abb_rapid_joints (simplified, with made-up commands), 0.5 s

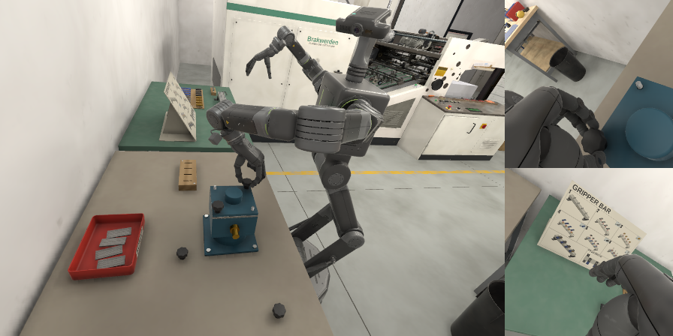R joints 127 91 -89 125 -90 91 -146, 332 -386 365, 0 0 -100, 100 0 0, 96, tips 15 -12 123, 21 106 124, 4 106 125, -13 107 122, -28 104 102. L joints 109 52 -118 100 119 -107 -148, 343 316 185, 0 0 -100, 97 -22 0, 25, tips 16 -25 124, 24 -65 125, 6 -65 125, -10 -43 56, -22 -42 51. Torso joints 391. Base. Camera 374 945 641, -5 -84 -54, -99 -2 13
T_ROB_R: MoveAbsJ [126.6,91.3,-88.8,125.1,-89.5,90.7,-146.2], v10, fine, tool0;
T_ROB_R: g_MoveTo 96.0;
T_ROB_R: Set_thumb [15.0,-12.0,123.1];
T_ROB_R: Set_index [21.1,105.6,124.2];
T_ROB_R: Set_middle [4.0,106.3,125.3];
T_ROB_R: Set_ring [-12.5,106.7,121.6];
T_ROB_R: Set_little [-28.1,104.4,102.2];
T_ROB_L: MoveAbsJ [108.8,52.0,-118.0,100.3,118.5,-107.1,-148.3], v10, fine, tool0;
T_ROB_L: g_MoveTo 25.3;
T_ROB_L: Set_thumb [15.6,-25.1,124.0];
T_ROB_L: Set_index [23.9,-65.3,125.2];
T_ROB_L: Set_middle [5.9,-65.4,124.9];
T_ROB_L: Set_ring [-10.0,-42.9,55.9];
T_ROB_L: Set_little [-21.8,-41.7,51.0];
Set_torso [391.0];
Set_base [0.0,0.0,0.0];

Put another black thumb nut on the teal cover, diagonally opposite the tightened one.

T_ROB_R: MoveAbsJ [126.7,91.3,-88.7,125.1,-89.5,90.8,-146.2], v10, fine, tool0;
T_ROB_L: MoveAbsJ [109.7,58.5,-119.5,96.2,129.7,-97.4,-123.8], v60, fine, tool0;
T_ROB_L: g_MoveTo 36.4;
T_ROB_L: Set_thumb [14.2,-20.1,124.1];
T_ROB_L: Set_index [24.1,-72.6,125.3];
T_ROB_L: Set_middle [5.8,-71.7,124.9];
T_ROB_L: Set_ring [-10.0,-41.9,57.9];
T_ROB_L: Set_little [-21.8,-41.7,54.0];
Set_base [0.0,-0.1,0.0];
